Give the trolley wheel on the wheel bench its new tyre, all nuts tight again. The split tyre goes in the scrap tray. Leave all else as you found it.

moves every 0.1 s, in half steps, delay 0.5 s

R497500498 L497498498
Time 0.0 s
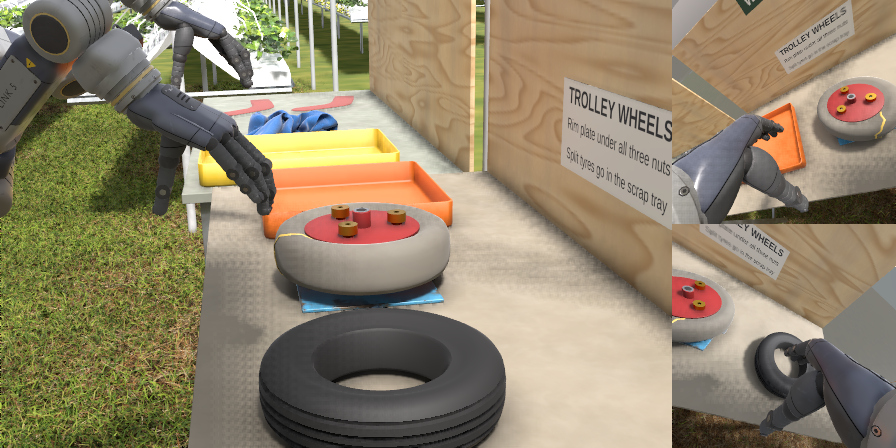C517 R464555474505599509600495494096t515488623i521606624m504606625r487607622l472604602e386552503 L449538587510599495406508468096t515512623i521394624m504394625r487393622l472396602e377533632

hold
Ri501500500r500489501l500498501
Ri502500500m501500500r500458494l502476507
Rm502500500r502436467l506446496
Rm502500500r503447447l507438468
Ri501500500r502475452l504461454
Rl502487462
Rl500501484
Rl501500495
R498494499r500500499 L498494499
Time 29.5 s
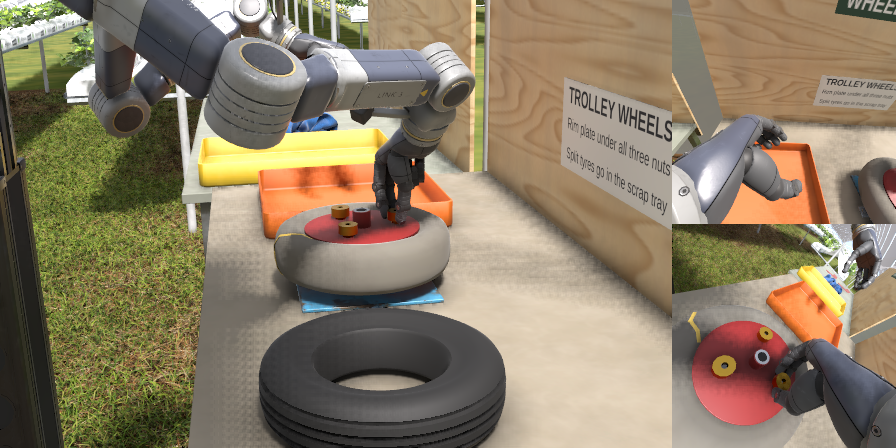C517 R519581550500600500454500589019t516530624i524564625m507565625r490541557l478541552e479524476 L501549640530573439408506462064t515492624i521414625m504414625r488413622l472411609e396553643

Rt499497500i500502500m501503500
Rt499497500i500503500m500504499
R498498499500498500500t499493500i499507500m500506500r500500502l501500502
Rr500498503l501498503
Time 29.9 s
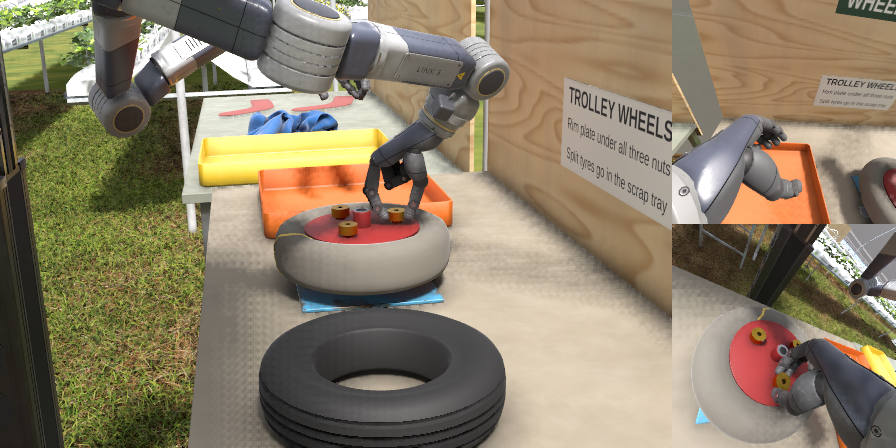C517 R519581550500600500403500524019t516530624i525564625m507565625r490542556l478542551e490515500 L501549641530573439408506462064t515492624i521414625m504414625r488413622l472411609e396553642

Rt499496500i499503500r500499506l501497503
Ri500501500l501499504
R495498497500516500500
R497498498500538500500m499501499r500500502l500501503
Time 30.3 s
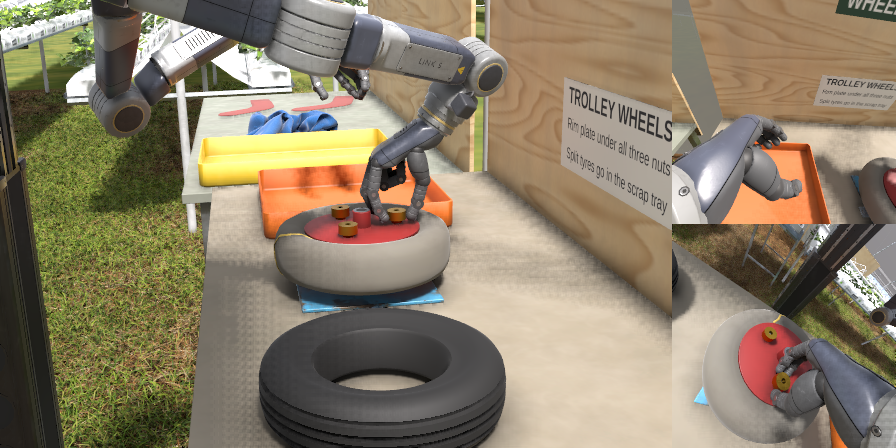C517 R519582550499600501400499504026t516527624i525567625m507568626r490541557l478541552e491512506 L501549641530573439408506462064t515492624i521414625m504414625r488413622l472411609e396553642

R497498498500568500500i500502501m499500500r500500502l500500502
R495498497500596500500i500503501r500500502l500500502e478532401
R496496495500614500500
R497496498500620500500
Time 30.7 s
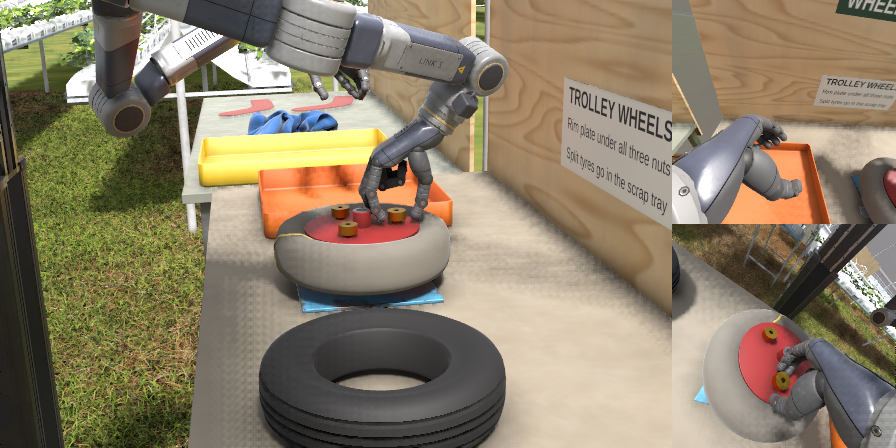C517 R520582550499600501400499503035t515521624i524571625m507572626r490540563l479538556e491512507 L501549641530573439408506462064t515492624i521414625m504414625r488413622l472411609e396553642

R498496499501618498500i500499500e435544398
R497496501501612498500
R497498501502606501500
R497498501502596501500e447524452
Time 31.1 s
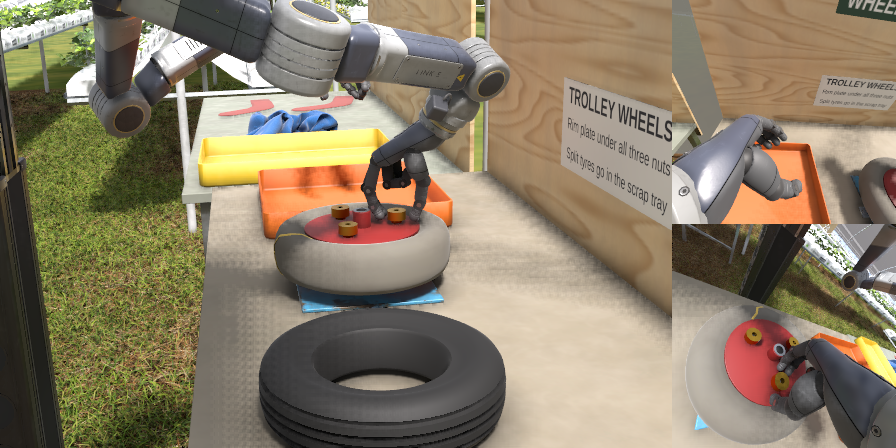C517 R519581550500600500413500549036t515521624i524572626m506573625r490540565l479539559e488517492 L501549641530573439408506462064t515492624i521414625m504414625r488413622l472411609e396553642

R498498499500590500500
R498500499500588500500
R497500498500588500500
R498500496500590500500
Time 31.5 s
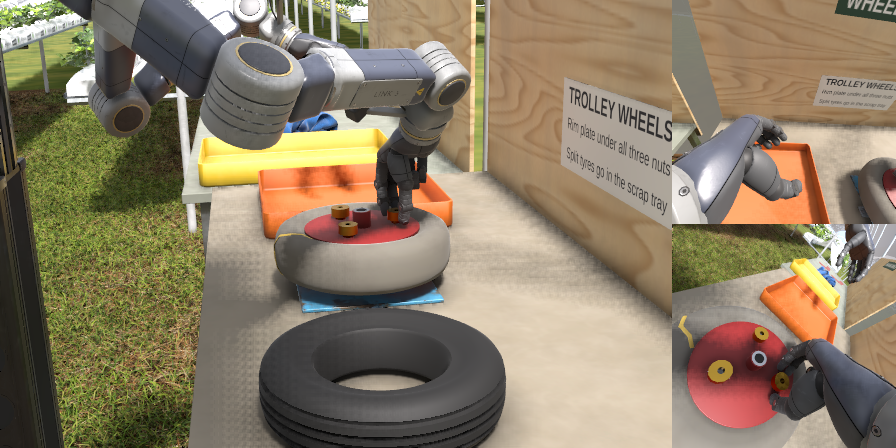C517 R519581550500600499472501596037t515521624i524573626m506573626r490540566l479539560e474526470 L501548640530573439408506462064t515492624i521414625m504414625r488413622l472411609e396553642

R498500499500598500500
R498502499499606502500t500502501i500496500m501497500
R498502499497612501500t500510501i500494500m501489500e504546588
R498504499497616501500t500510500i500494500m500494500
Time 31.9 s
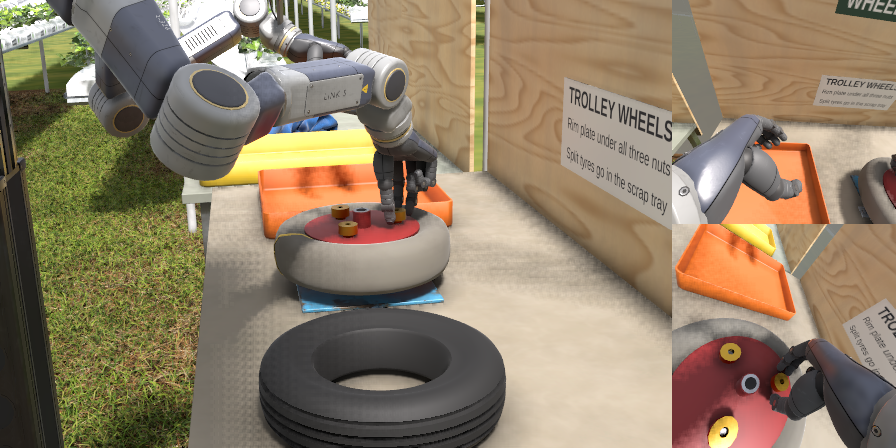C517 R519581550500600500542500591036t515521624i524572626m506573626r490540566l479539560e464532463 L501549641530573439408506462064t515492624i521414625m504414625r488413622l472411609e396553643

R498502499497598501500t500506500i500494500m500494500e533508585
R497502498497570501500t501504498i500497499m500497498
R497502498497524501500t502515495i499493497m499490496r500501498l500500498
R495500497498474499500t503527490i498489496m499486494r500500497l501500497
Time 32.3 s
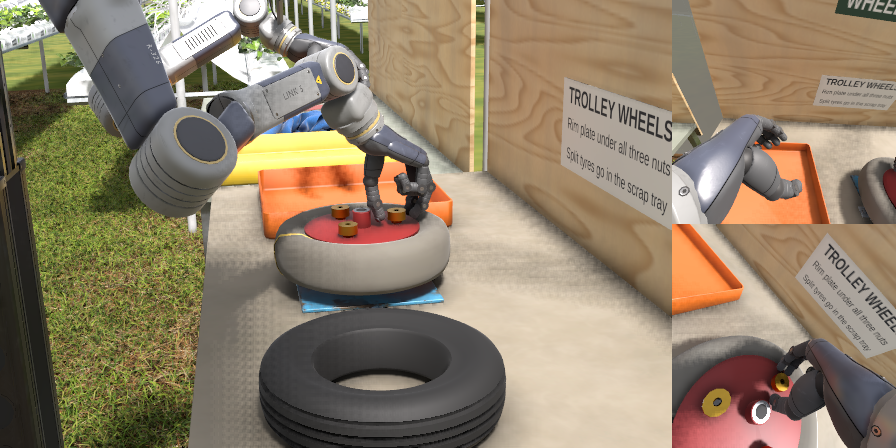C517 R519581550499600501591500542036t515521624i524572626m506573626r490540566l479539560e457545473 L501549640530573439408506462064t515492624i521414625m504414625r488413622l472411609e396553643

R496498495500428500500t504530488i498486495m499484493e477498437
R499498495500398500500r500500497l501501497
R500496496500386500500t502528489r500500497e485468407
R502496497500384500500l501500498
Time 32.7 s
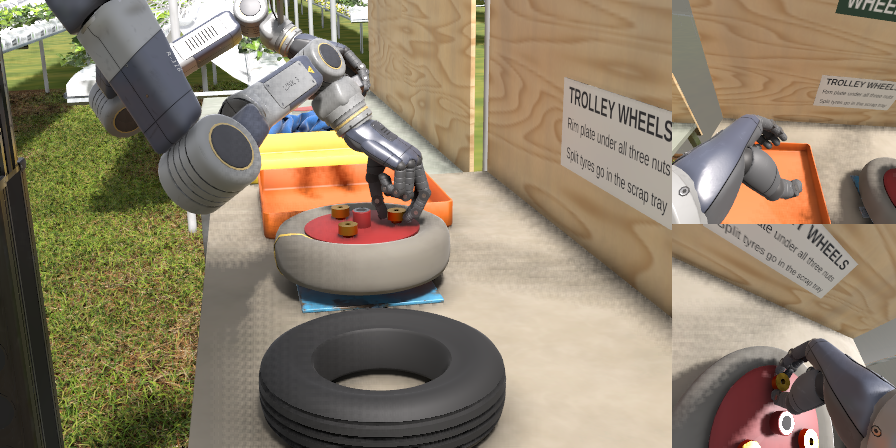C517 R519581550500600501595501468023t514528625i524565626m506566626r490540566l479539560e462548489 L501549641530573439408506462064t515492624i521414625m504414625r488413622l472411609e397553643

R501496498503392499500r500500497l500500498
R501496498503404499500
R500496500502410501500r500501497l500500498
R500496500500412500500
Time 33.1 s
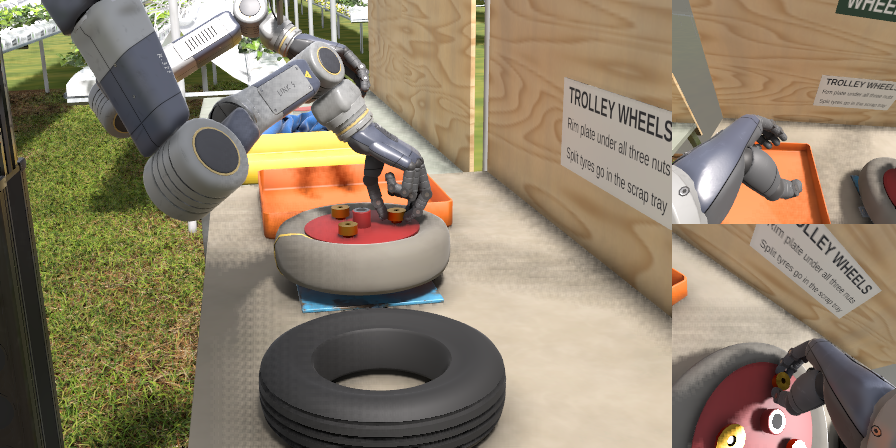C517 R519581550499600500600501508019t516531624i524564625m506564625r490540563l479539556e457547479 L501549641530573439408506462064t515492624i521414625m504414625r488413622l472411609e396553643

R499494502503412499500t500528489r500501498l500501498
R499494502503408499500
R499496502502400501500
R499496502502392501500r499501499l500501499
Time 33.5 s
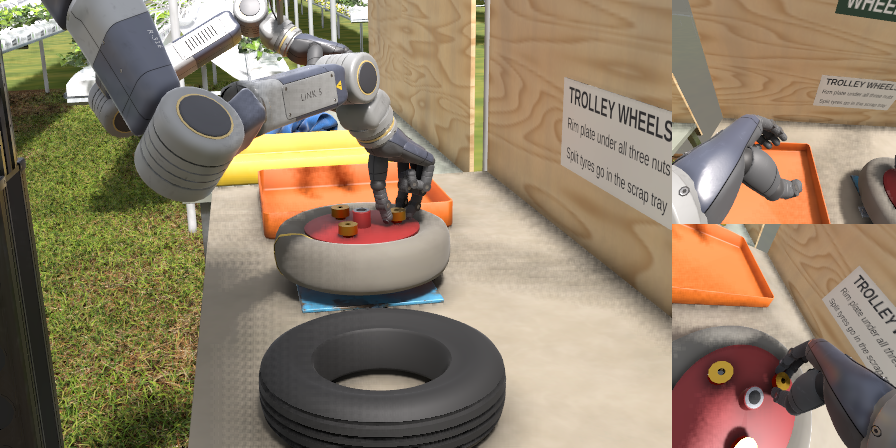C517 R519581550499600500564501577019t517530624i524564625m506564625r490540559l479540554e461535464 L501549641530573439408506462064t515492624i521414625m504414625r488413622l472411609e396553643

R500496500503386499500e571456591
R500498500501382498500
R497498501500380500500r500502499
R497498501500386500500t500520493i498490497m500489496r500501500e539456626
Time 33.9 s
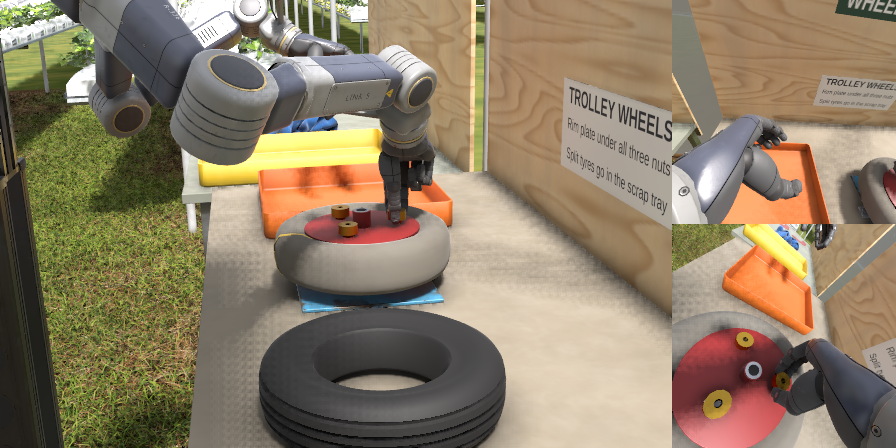C517 R519581550500600499502501600019t516530624i524564625m506564625r490541557l478541552e471527466 L501549640530573439408506462064t515492624i521414625m504414625r488413622l472411609e396553643

R497498501500410500500t500506498i499497499m500497499
R498498499498442499500t500499500i500501500m500501500r500499500
R497498498498492499500t500498500i500502500m500502500r500499500
R497498498498540499500t499497500i500503500m500503500
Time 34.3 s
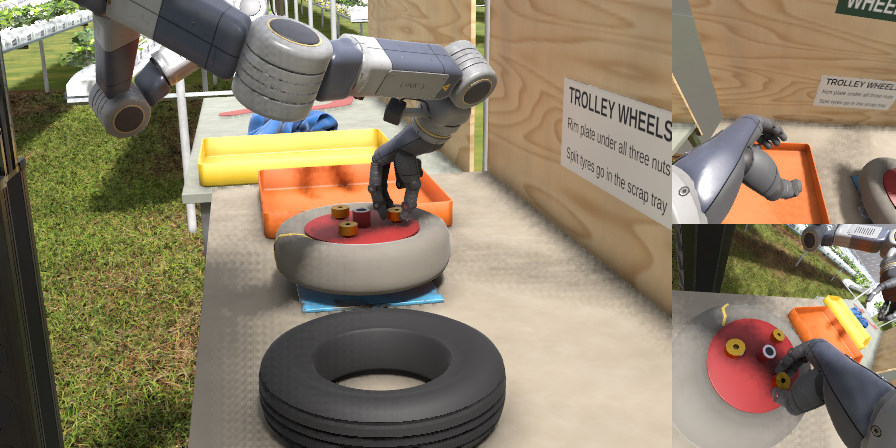C517 R519581550500600500427500568018t516531624i524564625m506564625r490542556l478542551e485519485 L501549641530573439408506462064t515492624i521414625m504414625r488413622l472411609e396553643

R498500496500582500500t499496500i500504500m500504500r500500501l500500501e485524419
R498500496500608500500t499493500i500507500m500506500r500498503l500499501
R496498495499618502500i500504500r500499506l501498505e454542382
R497496498500618500500t499497500r500499504l501499504
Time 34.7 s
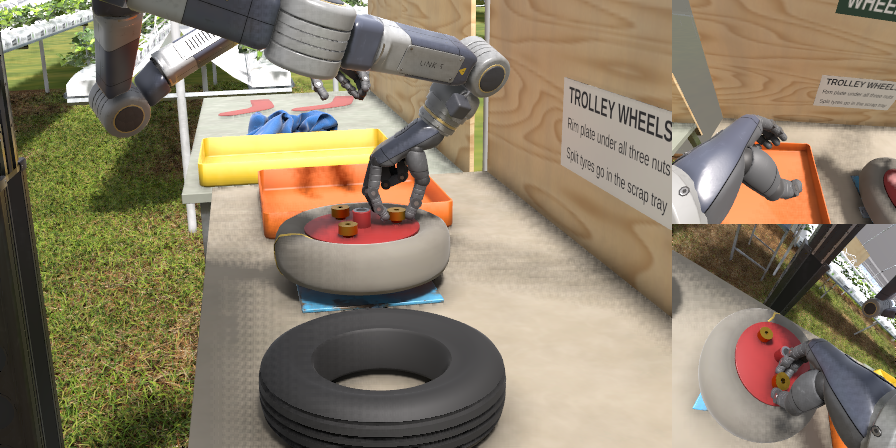C517 R519581550499600501401499513020t517529624i524565625m506565625r490543556l478542551e491512504 L501549641530573439408506462064t515492624i521414625m504414625r488413622l472411609e396553642

R496496500500616500500i499500500r500500503l501498504e433538405
R497496501500610500500r500500502l501498503
R497498501500600500500r500500502l501499503
R497500501500592500500r500500502l500500502e442542468
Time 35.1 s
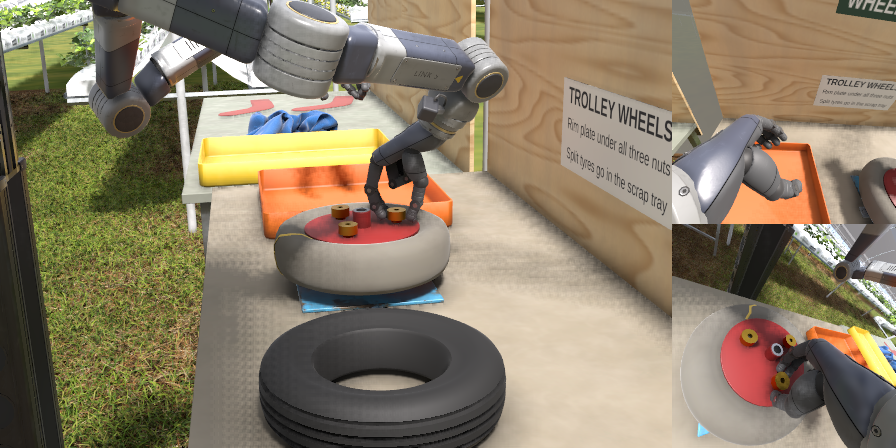C517 R519581550500600500419500558030t516524624i524570625m506570625r490541557l478541551e487518489 L501549641530573439408506462064t515492624i521414625m504414625r488413622l472411609e396553642

R498500499500590500500r500500502
R499500497500590500500r500500502l500500501
R499498497500588500500r500500502l500500501
R498500499500592500500
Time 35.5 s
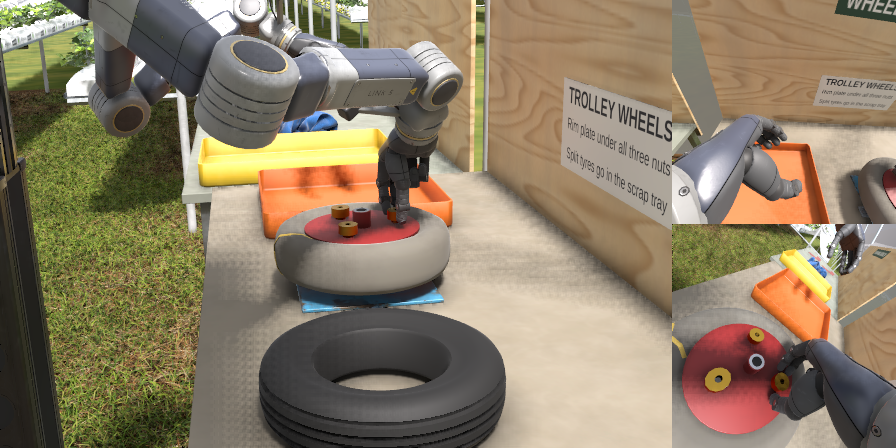C517 R519581550500600499491501600036t515521624i524572625m506572625r490540562l479539556e473525468 L501548640530573439408506462064t515492624i521414625m504414625r488413622l472411609e396553642

R497502498500602500500
R496502500498610499500t500506500i500495500m500493500
R498502499497614501500t500503500i500497501m500497500e514536594
R498504499497608501500t501510498i500496499m500495498r500500499l501501499
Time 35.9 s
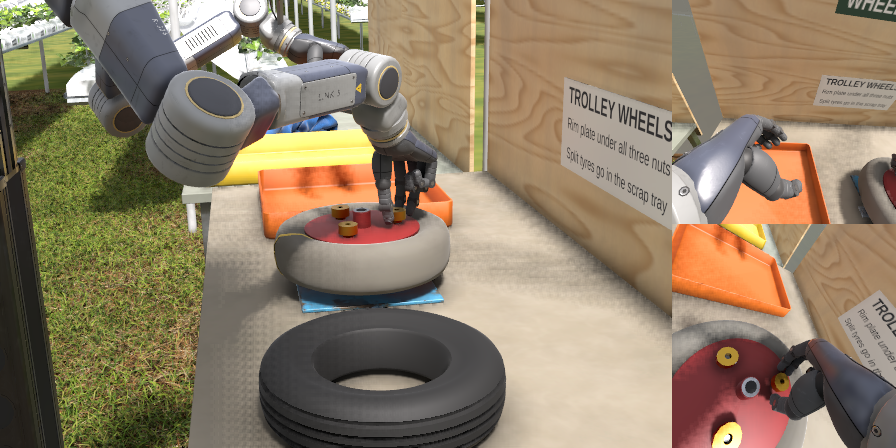C517 R519581550499600500549501587036t515521624i523572625m506572625r490540564l479539558e462534463 L501549641530573439408506462064t515492624i521414625m504414625r488413622l472411609e396553643

R498502499497586501500t500504500i500496500m500495500r500500501l501500500
R497502498497548501500i500495500
R498500496497498501500t500496501i500497501m500502501r500500501l500500501e507494497
R496500495499450502500e486496457
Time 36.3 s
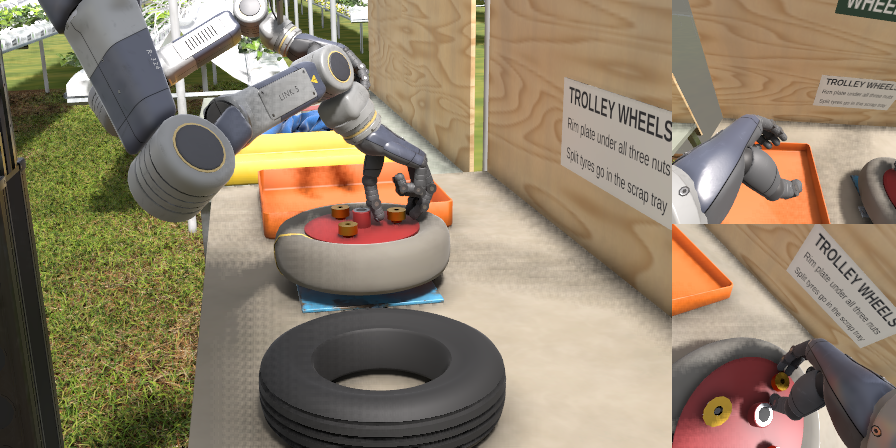C517 R519581550500600501597500522034t515522624i523571625m506571625r490540566l478539559e456547476 L501549641530573439408506462064t515492624i521414625m504414625r488413622l472411609e396553643

R496500495500412500500t501511497i499496498m500494497r500500498l500501499
R498498496500390500500t502524492i499490496m500487495r500500497l500500497e473484412
R499498497500384500500t503531489i498485495m500483494r500500497l501500497
R501496498501388498500i498485495m500486495r500500497l501500497e518442418
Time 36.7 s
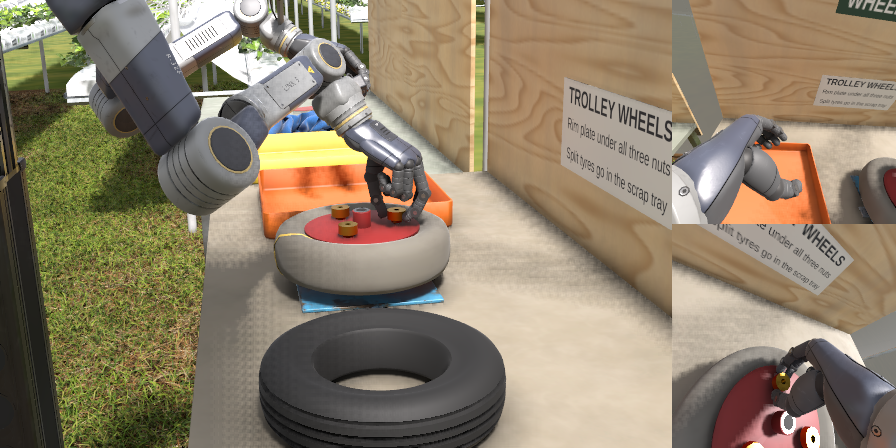C517 R519581550500600501593500462024t515527624i524566625m506566626r490540566l479539559e461549490 L501549641530573439408506462064t515492624i521414625m504414625r488413622l472411609e397553643

R500496500503396499500t502527490r500500497
R500496500502404501500r500500497l500500498
R500496500502408501500r500500497l500500498
R499496502503410499500
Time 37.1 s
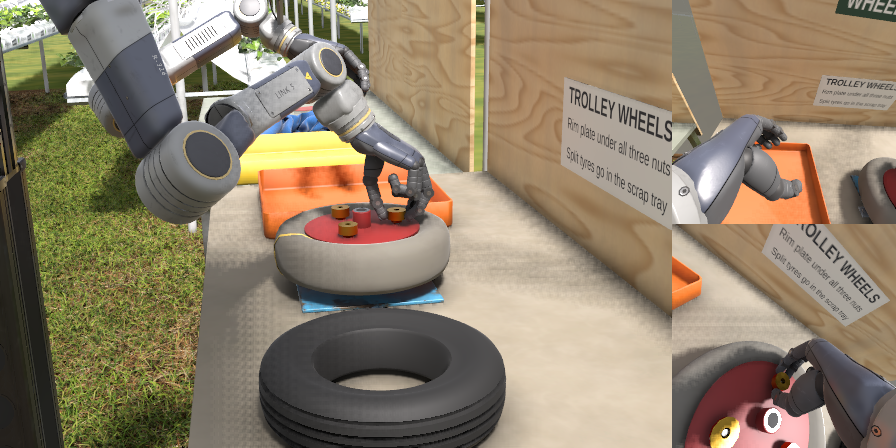C517 R519581550499600500598501518021t516529624i523565625m506565624r490540565l479539558e456547477 L501549641530573439408506462064t515492624i521414625m504414625r488413622l472411609e396553643

R497496501503410499500r500501497l500501498
R497496501502404501500
R497496501500396500500
R497498501501388498500m499486494r500501498l500501498
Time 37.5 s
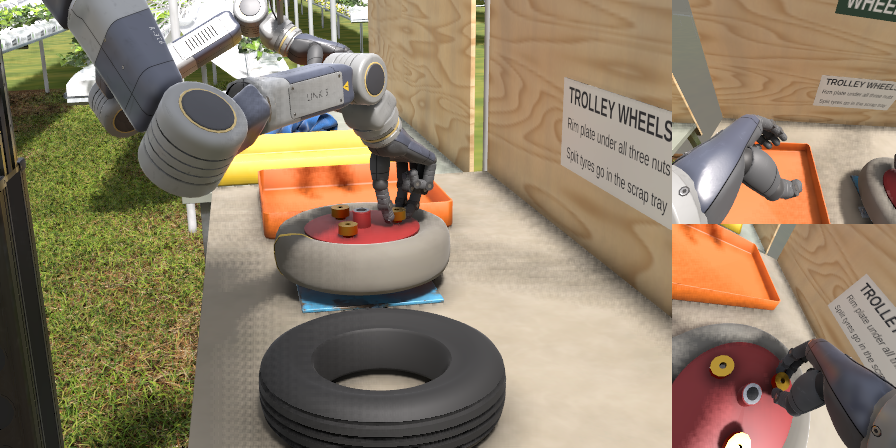C517 R519581550499600499556501583019t516530624i524564625m506564625r490540561l479539555e463534464 L501549641530573439408506462064t515492624i521414625m504414625r488413622l472411609e396553643

R498498499503384499500e570452602
R498498499502382501500
R498500499501380498500t502525491i498487496m500488495r499501499l500501500
R498498499501398498500t501512497i499494499m500494498
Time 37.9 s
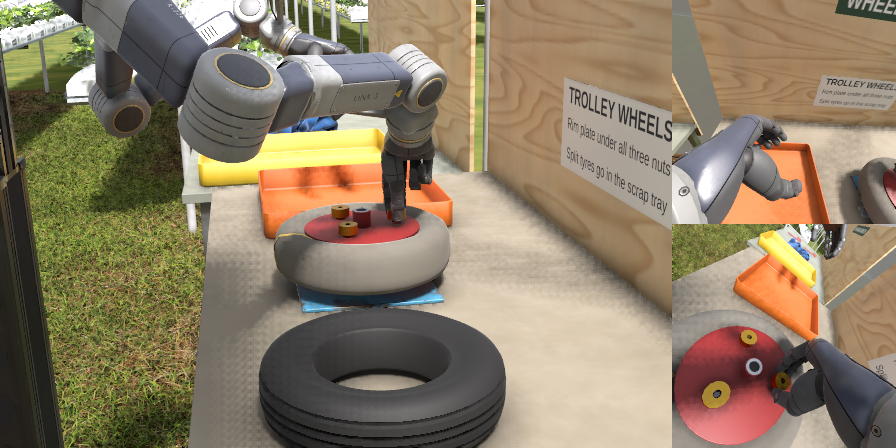C517 R519581550499600500491500600019t515530624i524564625m506564625r490541558l479540553e473527468 L501549641530573439408506462064t515492624i521414625m504414625r488413622l472411609e396553643

R497500498500426500500t500499500i500501500m500501500r500500501l500500501
R498500496498458499500t499498500i500501500m500502500l500499500
R498500496498484499500t499498500i500503500m500503500
Rt499497500i500503500m500504500
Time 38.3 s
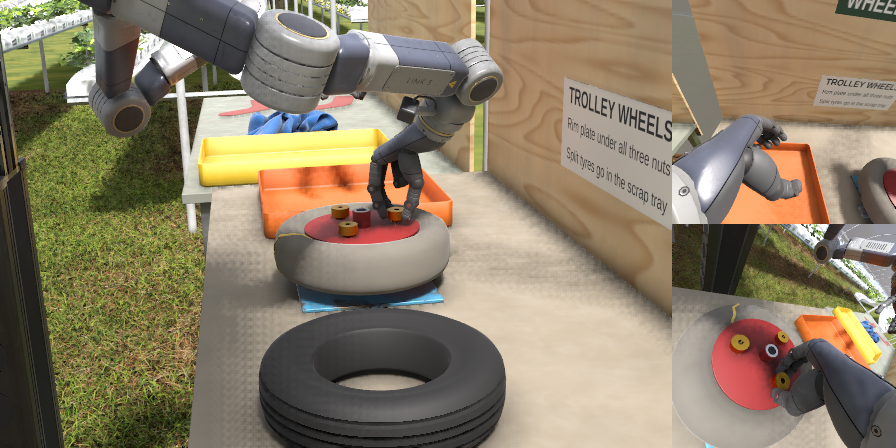C517 R519581550499600500419499558019t515530624i523564625m506564625r490542556l478541551e487518489 L501549641530573439408506462064t515492624i521414625m504414625r488413622l472411609e396553642

Rt499494500i500506500m500506500r500500502l500500501
Ri500504500r500500504l501499503
Rr500499503
R498500496t500499500i500501500r500497504l501499506
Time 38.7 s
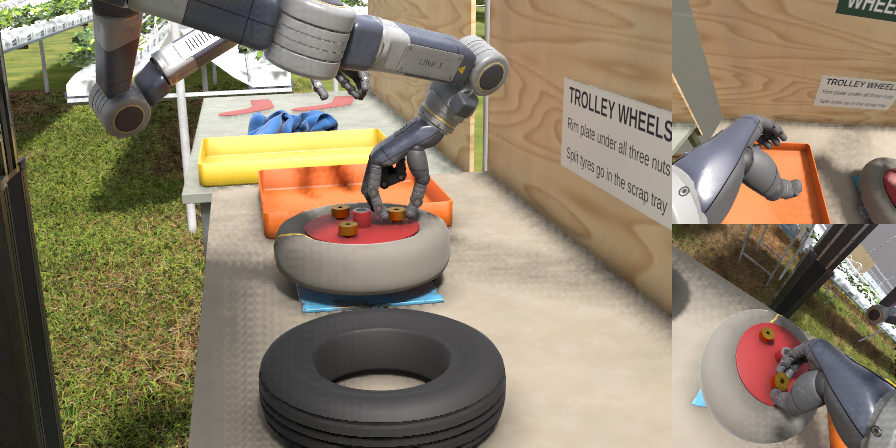C517 R519581550499600501400499507022t517528624i524566625m506564625r490542557l478542551e491513506 L501549641530573439408506462064t515492624i521414625m504414625r488413622l472411609e396553642

R499502495r500498504
hold
Rl500500502
Ri500501500m501501500r500500502
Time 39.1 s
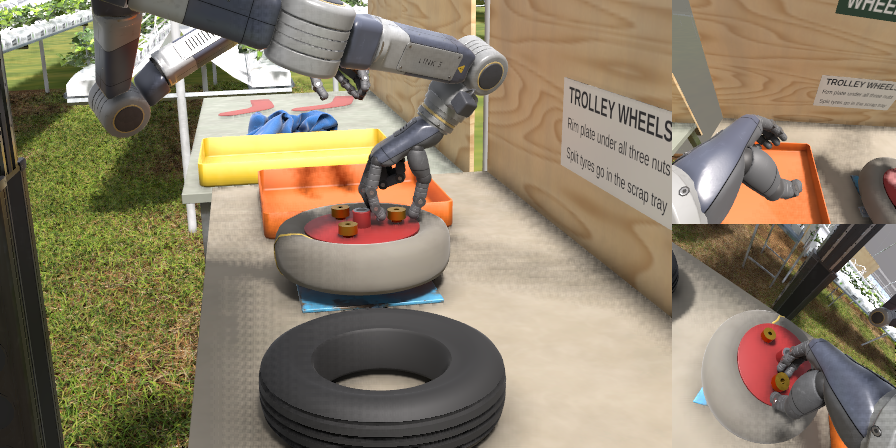C517 R519581550499600500400499503034t515522624i524571625m506571625r490542559l478541552e491513506 L501549641530573439408506462064t515492624i521414625m504414625r488413622l472411609e396553642

Rr500501501
R497500498501506498500r500501501e505496496
R497498498500526500500
R497496498500554500500i500502500
